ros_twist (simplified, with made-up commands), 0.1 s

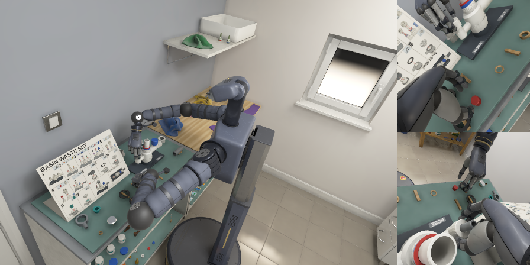R 536 26 132, 0 -1 -100, -45 89 -1, 32, tips 14 24 124, 24 71 126, 7 70 125, -10 40 63, -21 40 57. L 397 189 73, 0 0 -100, -87 50 0, 39, tips 15 -20 124, 24 -74 125, 6 -74 126, -10 -40 66, -21 -39 59. Base. Camera -96 983 1131, 23 -79 -57, -92 -37 14

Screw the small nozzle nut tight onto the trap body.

right_twist: {linear: {x: 0.000, y: 0.000, z: 0.000}, angular: {x: -0.02, y: -0.03, z: -1.83}}
right_gripper: {position: 0.017}
right_thumb: {thumb_x: 0.000, thumb_y: 0.028, thumb_z: -0.010}
right_index: {index_x: 0.000, index_y: -0.013, index_z: -0.001}
right_middle: {middle_x: -0.001, middle_y: -0.020, middle_z: -0.003}
right_ring: {ring_x: 0.000, ring_y: 0.000, ring_z: -0.015}
right_little: {little_x: -0.009, little_y: 0.005, little_z: 0.002}
left_twist: {linear: {x: 0.000, y: 0.000, z: 0.000}, angular: {x: 0.00, y: 0.00, z: 0.00}}
left_gripper: {position: 0.039}
left_thumb: {thumb_x: 0.000, thumb_y: 0.000, thumb_z: 0.000}
left_index: {index_x: 0.000, index_y: 0.000, index_z: 0.000}
left_middle: {middle_x: 0.000, middle_y: 0.000, middle_z: 0.000}
left_ring: {ring_x: 0.000, ring_y: 0.000, ring_z: 0.000}
left_little: {little_x: 0.000, little_y: 0.000, little_z: 0.000}
cmd_vel: {linear: {x: 0.000, y: 0.000}, angular: {z: 0.00}}
